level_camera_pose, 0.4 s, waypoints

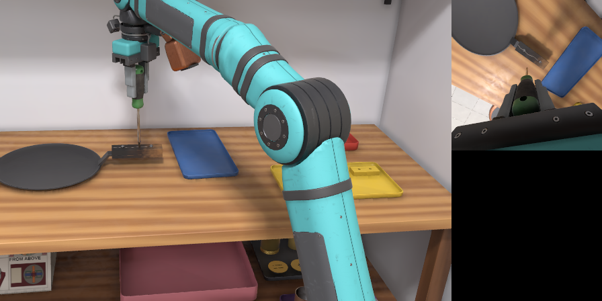R -180 423 1234, 1 100 0, 52 -1 85, 32. Camera 636, 2 42 91, 100 -6 0
R455606558501600500552499585032

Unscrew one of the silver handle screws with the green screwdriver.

R446606560500600500557500582022
